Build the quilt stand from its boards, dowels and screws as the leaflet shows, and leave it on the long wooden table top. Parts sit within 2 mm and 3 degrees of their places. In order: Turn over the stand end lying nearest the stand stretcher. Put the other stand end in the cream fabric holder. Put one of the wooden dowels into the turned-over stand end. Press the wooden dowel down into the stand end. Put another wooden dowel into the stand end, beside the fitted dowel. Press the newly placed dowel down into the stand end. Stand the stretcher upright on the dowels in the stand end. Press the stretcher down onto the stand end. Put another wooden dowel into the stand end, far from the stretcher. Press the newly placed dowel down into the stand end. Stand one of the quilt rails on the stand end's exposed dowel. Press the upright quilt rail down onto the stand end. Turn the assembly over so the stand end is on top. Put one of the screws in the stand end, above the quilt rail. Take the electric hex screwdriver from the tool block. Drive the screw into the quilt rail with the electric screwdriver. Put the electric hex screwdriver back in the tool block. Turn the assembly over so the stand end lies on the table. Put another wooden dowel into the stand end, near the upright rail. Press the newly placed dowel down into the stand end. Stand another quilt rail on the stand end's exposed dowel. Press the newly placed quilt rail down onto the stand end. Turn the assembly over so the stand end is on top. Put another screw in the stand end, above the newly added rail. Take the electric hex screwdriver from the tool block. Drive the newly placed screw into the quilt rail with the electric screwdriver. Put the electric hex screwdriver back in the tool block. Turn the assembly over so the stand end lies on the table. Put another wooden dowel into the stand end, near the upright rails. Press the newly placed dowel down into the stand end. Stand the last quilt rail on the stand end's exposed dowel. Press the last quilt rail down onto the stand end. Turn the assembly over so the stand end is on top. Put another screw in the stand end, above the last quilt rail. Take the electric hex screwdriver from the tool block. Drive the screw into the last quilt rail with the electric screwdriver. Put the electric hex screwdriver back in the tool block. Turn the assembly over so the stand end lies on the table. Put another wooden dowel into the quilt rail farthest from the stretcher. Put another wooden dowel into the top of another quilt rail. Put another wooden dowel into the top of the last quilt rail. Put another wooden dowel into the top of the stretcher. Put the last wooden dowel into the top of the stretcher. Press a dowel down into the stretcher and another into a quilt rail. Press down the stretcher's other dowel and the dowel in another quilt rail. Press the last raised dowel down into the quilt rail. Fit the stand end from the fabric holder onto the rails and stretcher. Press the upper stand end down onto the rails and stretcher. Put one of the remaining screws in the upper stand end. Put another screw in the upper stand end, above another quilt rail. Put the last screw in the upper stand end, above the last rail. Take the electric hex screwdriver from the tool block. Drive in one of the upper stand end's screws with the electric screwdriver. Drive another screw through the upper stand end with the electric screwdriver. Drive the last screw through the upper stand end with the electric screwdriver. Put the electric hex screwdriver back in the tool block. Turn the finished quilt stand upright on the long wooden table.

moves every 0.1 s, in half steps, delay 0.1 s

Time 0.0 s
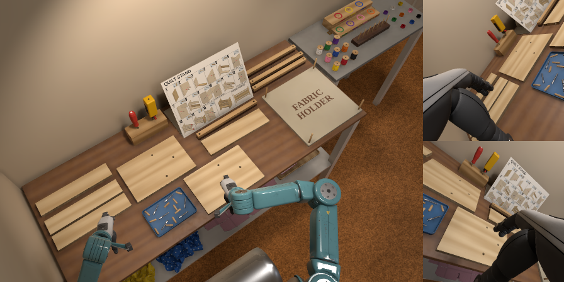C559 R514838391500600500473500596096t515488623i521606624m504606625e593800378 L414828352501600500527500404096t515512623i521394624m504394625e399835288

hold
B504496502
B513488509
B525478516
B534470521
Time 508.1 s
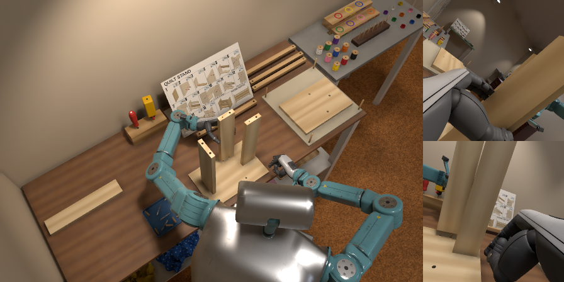C559 R561867439445579527479455587000t521544581i517548624m506544574e648811368 L512840460561499421421501439064t513492624i520414625m503413625e449838415

L500498500498500502500
L500498500498500502500
hold
hold
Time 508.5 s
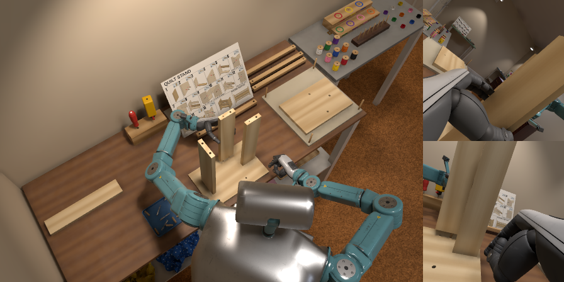C559 R561867439445579527479455587000t521544581i517548624m506544574e648811368 L512840460561499421421499439064t513492624i520414625m503413625e449838415

hold
L500500500
L500502500
L500504500t506459491
L500504500
L498504500
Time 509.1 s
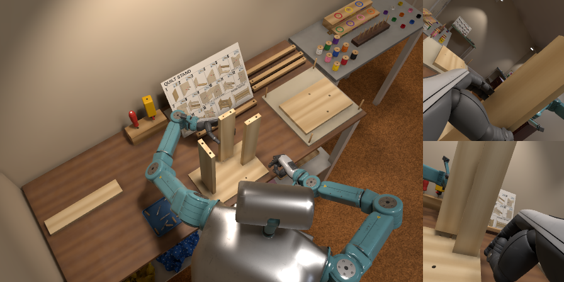C559 R561867439445579527479455587000t521544581i517548624m506544574e648811368 L512841461561498421421499439064t514492624i520414625m503413625e449838415

L498506500
L500506500
L500500500
L500498500
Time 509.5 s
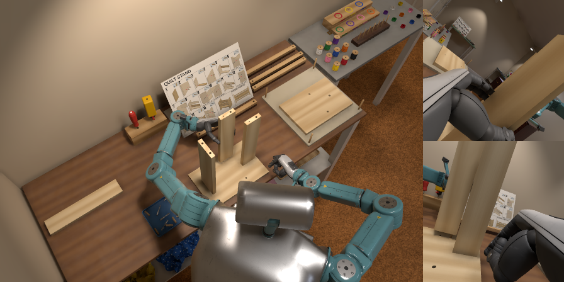C559 R561867439445579528479455587000t521544581i517548624m506544574e648811368 L512841460561498421421499439064t515492624i520414625m504413625e449838415

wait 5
L500498500t503464493i500523497m501512498
L500496500t502469495i500520498m501511499
L500494500500500502500t502472496i500518499m500510499
Lt502474497i500517499m500509499
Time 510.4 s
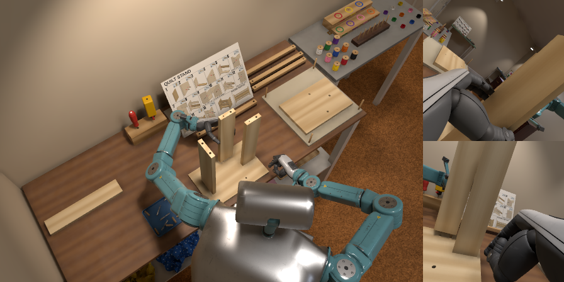C559 R561867439445579527479455587000t521544581i517548624m506544574e648811368 L512841461561499421421499439064t514492624i521414625m504413625e449838415

Lt503475497i500515499
Lt503476497m501508499
Lt503477498i500514499
Lt503478498
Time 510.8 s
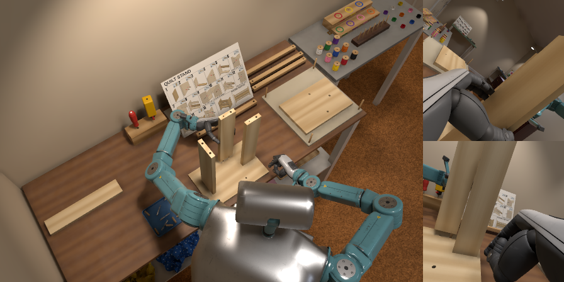C559 R561867439445579527479455587000t521544581i517548624m506544574e648811368 L512841461561499421421498439064t514492624i521413625m504413625e449838415

hold
Lt503478498i500513499m500507499
hold
hold
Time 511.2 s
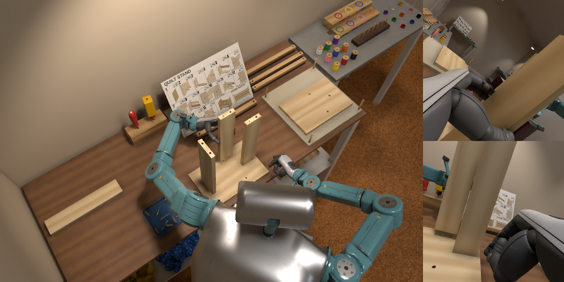C559 R561867439445579527479455587000t521544581i517548624m506544574e648811368 L512841461561499421421498439065t514493624i521414625m504413625e449838415

Lt503479498
L502498498
L502498498500498498500
hold
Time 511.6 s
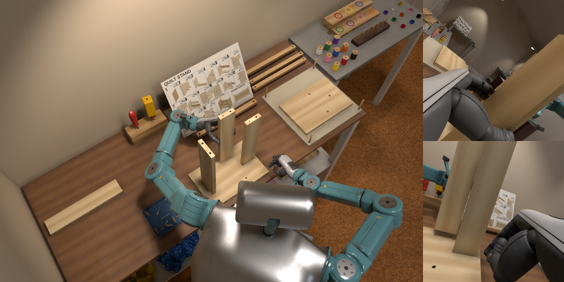C559 R561867439445579527479455587000t521544581i517548624m506544574e648811368 L512841460561499421421498439065t514493624i521413625m504413625e449838414

L500500500
hold
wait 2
L500498500502500500500
hold
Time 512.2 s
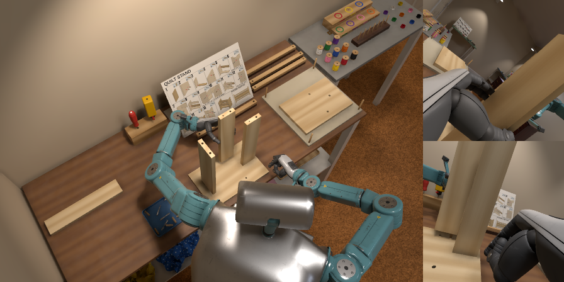C559 R561867439445579527479455587000t521544581i517548624m506544574e648811368 L513841460562499421421499438065t514493624i521413625m504413625e449838414

L500498498502502502500
L500500498502502502500
hold
hold
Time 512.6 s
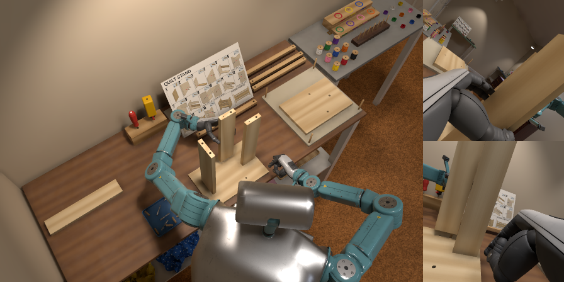C559 R561867439445579527479455587000t521544581i517548624m506544574e648811368 L513841460561501421421499439065t514493624i521413625m504413625e449838415

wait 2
L502498500500498500500
hold
L500498500
hold
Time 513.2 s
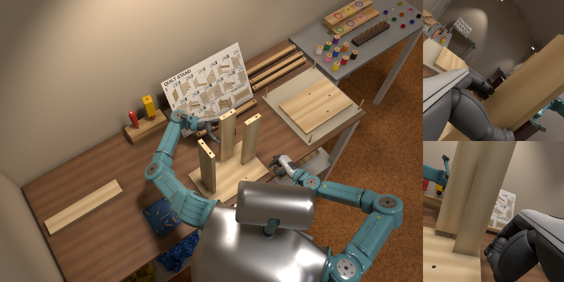C559 R561867439445579527479455587000t521544581i517548624m506544574e648811368 L513841460562501421421499438065t514493624i521413625m504413625e448838414

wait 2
L500500500
L500502502
L500504502
L498504500
L498504498
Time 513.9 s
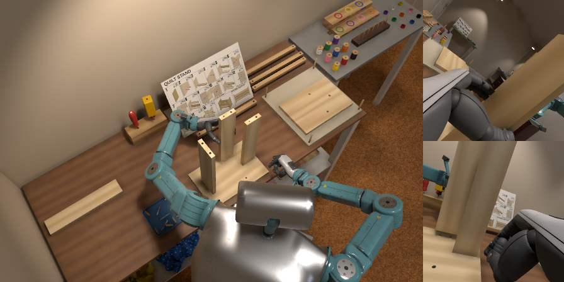C559 R561867439445579527479455587000t521544581i517548624m506544574e648811368 L513841461562500421421499438065t514493624i521413625m504413625e449838414

L500504500t504479499
L500504500
L500504500
L500504500
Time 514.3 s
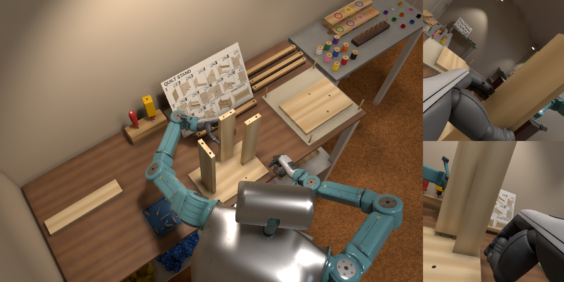C559 R561867439445579527479455587000t521544581i517548624m506544574e648811368 L513842461562501421421499438065t515493624i521414625m504413625e449838414

L500504500500500500500
hold
hold
L500498500
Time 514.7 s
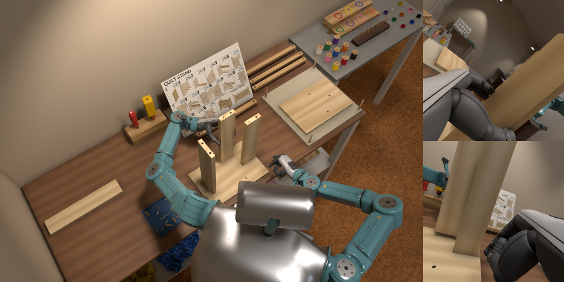C559 R561867439445579527479455587000t521544581i517548624m506544574e648811368 L513842461562500421421500438065t516493625i521414625m504413625e449839414

hold
hold
L500500500
hold
hold
hold
L500500500500502500500t502479498i499512500
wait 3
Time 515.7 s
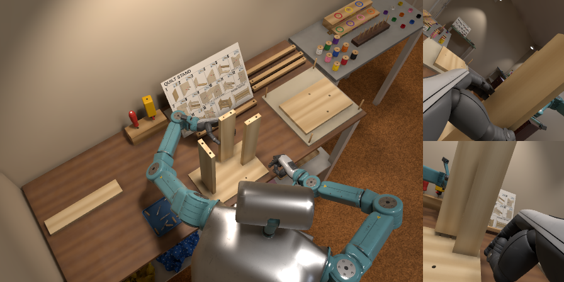C559 R561867439445579528479455587000t521544581i517548624m506544574e648811368 L513843461561500421421500439065t516493625i521413625m504413625e450838415

hold
hold
L500502500
hold
L500504500
hold
L500504500t501479498i499513499
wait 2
L500502500t500489500i500506500m500503500
L500498500t500499500i500500501m500500501
Lt500501500i500499500m500499500
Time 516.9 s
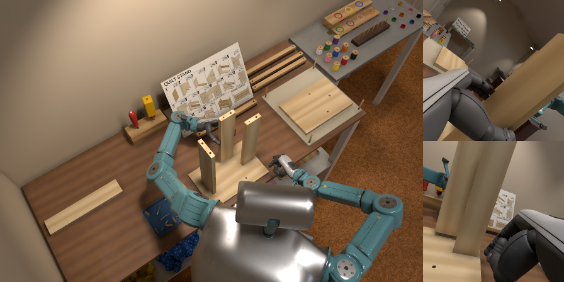C559 R561867439445579527479455587000t521544581i517548624m506544574e648811368 L513843460561500421421500439066t516493625i521412625m505412625e450839415

Lt500501500i500499500m500499500
Lt500502500i500498500m500498500
Lt501502500i500497500m500497500
Lt500509500i500492500m500492500
Lt500507500i500494500m500494500
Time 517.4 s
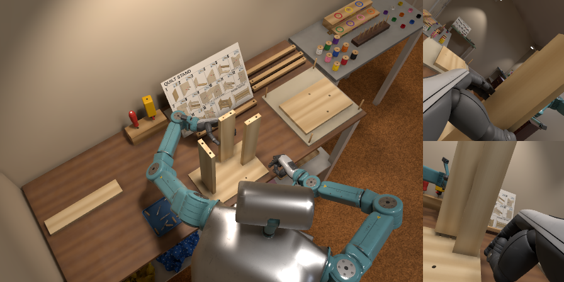C559 R561867439445579527479455587000t521544581i517548624m506544574e648811368 L513843460561500421421500439073t516497625i521409626m504409626e450838415

hold
hold
L493500507
L487498517
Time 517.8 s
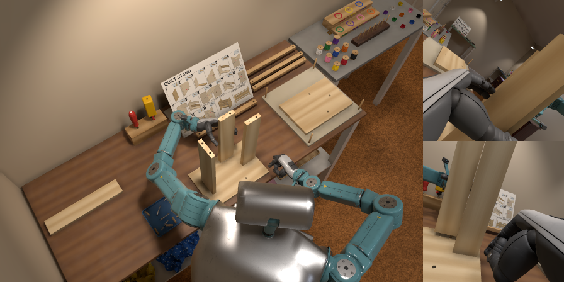C559 R561867439445579527479455587000t521544581i517548624m506544574e648811368 L512843461561501421421500439084t516503624i522404626m504404626e450838415

L477492530
L471484538
L471476538
L475470532
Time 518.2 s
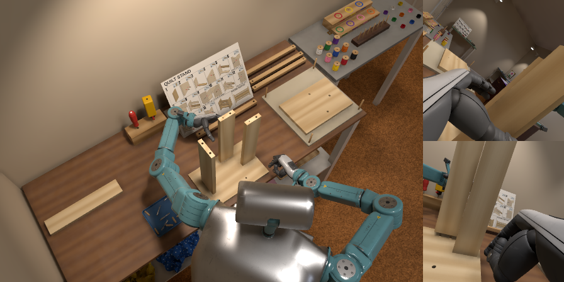C559 R561867439445579528479455587000t521544581i517548624m506544574e648811368 L507840467561500421421500439084t516503624i522404626m504404626e455834421

L482474525
L489480517
L493490509
hold
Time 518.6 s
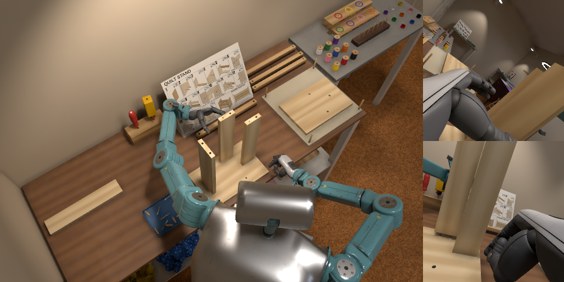C559 R561867439445579528479455587000t521544581i517548624m506544574e648811368 L504835472561500421421500439084t516503624i522404626m504404626e458829425

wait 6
Lt501499500i500499500
Lt522486501i500491497m500494500
Lt549459492i502477491m500480499
Lt555433474i504462479m500460490
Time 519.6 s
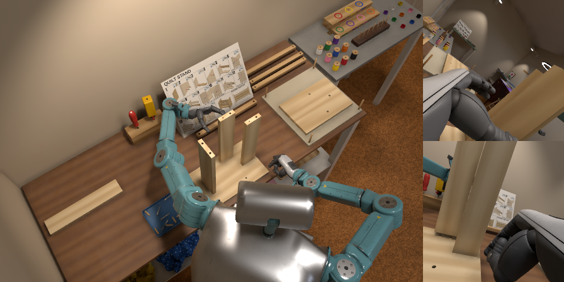C559 R561867439445579527479455587000t521544581i517548624m506544574e648811368 L504835472561500421421500439082t529496626i522399624m504400626e458829425

Lt530419457i504465477m500454480
Lt495430457i503477482m500466479
Li502490490m500484487
Lt484484491i500498498m500496496
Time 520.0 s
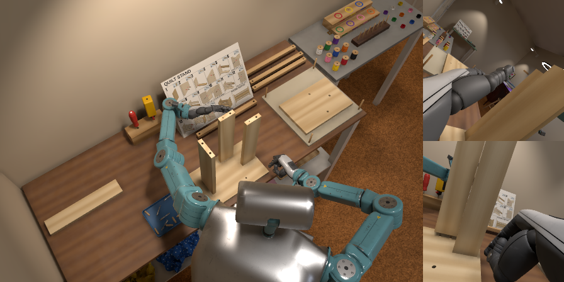C559 R561867439445579527479455587000t521544581i517548624m506544574e648811368 L504835472561501421421500439037t570407580i526359600m504351606e458829425

Lt492500502i496515513m500513510
Lt494515510i490545528m499554522
Lt488529512i492577526m500594499
Lt477541506i496576512m502586463
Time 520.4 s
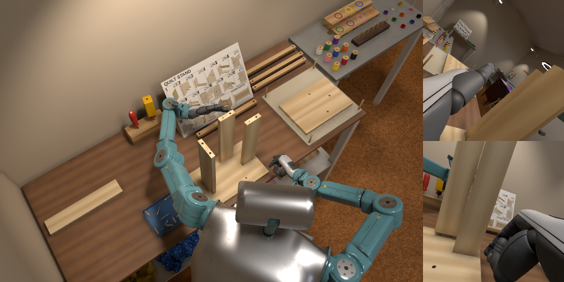C559 R561867439445579527479455587000t521544581i517548624m506544574e648811368 L504835472561501421421500439007t555407584i519386620m503385624e458829425

Lt471540496i499547500m503551450
Lt478529494
Lt486517497i500505499
Lt494504497i500504499m500501496
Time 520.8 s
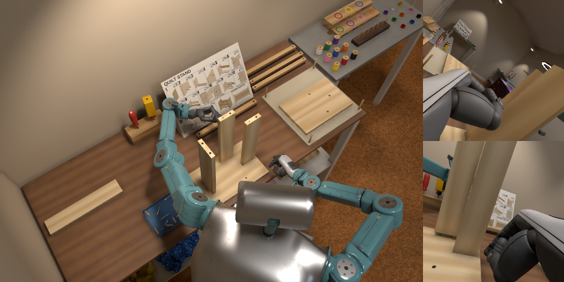C559 R561867439445579527479455587000t521544581i517548624m506544574e648811368 L504835472561501421421500439000t526451583i516447626m506456577e458829425

L502496500504500500500t496503498i501505499
L504486498512500503500t498502498
L506474495522500506500
L511458491531500509500
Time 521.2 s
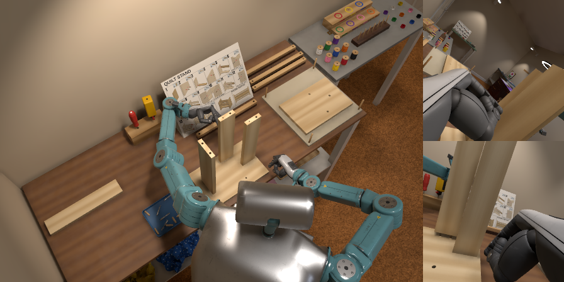C559 R561867439445579527479455587000t521544581i517548624m506544574e648811368 L504834472561506421421502439000t521455580i517452625m506457574e455829425

L513446489541500512500
L513440487547502514500
L515438485551502514500
L515436485551502514500e466464493
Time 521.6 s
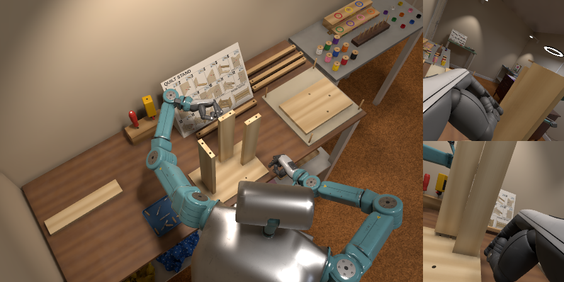C559 R561867439445579527479455587000t521544581i517548624m506544574e648811368 L507824469558535427419513442000t521456580i518453624m506457574e448824423

L515434485551502514500
L515436483551500514500
L517436483551500514500
L518436481551502514500
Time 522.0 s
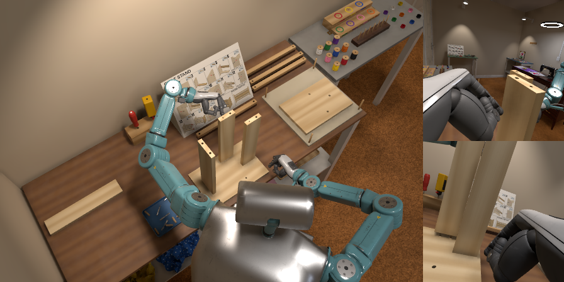C559 R561867439445579527479455587000t521544581i517548624m506544574e648811368 L510811467552566445417524450000t521456580i518453624m506457574e443817422

L518438481551502514500
L516438481551502514500
L516438481551502514500
L516442481551500514500
